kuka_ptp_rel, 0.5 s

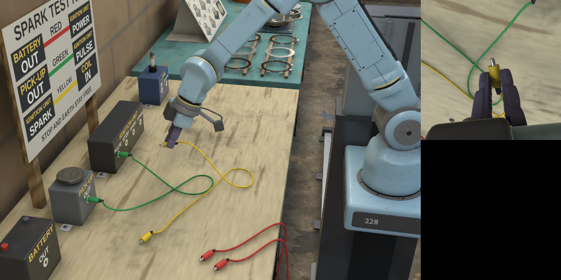R joints 82 29 2 109 15 22 -40, 173 -542 962, 19 -38 -91, -90 -44 -1, 12. Torso joints 504. Base. Camera 1264 -220 1619, -85 -17 -50, -20 98 -1

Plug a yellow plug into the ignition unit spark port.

PTP_REL {A1 2.71, A2 4.47, A3 -9.50, A4 -8.49, A5 -0.48, A6 4.96, A7 6.52}
GRIP(0.0)
